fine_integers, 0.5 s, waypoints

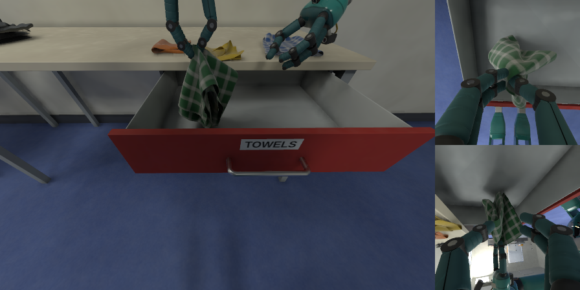R 573 -147 845, -27 69 -68, -94 -34 3, 39, tips 0 -29 145, 12 27 147, -12 27 146. L 543 50 868, 0 1 -100, 0 -100 -1, 0, tips 0 9 147, 12 -6 147, -12 -6 147. Base. Head 0 46. Camera 181 0 944, 70 0 -72, 0 -100 0
57337,-14735,84492,-20618,14714,9306,3921,0,-2889,14528,1152,2742,14687,-1151,2741,14645,54283,5007,86842,-31357,-60,-55,0,0,948,14731,1151,-614,14730,-1151,-622,14749,0,0,0,4,7981

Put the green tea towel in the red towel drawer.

58384,-7499,82820,-18169,13108,12070,3949,0,-2896,14523,1151,2830,14679,-1152,2731,14637,54276,5088,86843,-31363,-60,-45,0,0,-630,14026,1151,422,14282,-1152,453,14277,-13,0,0,4,7977
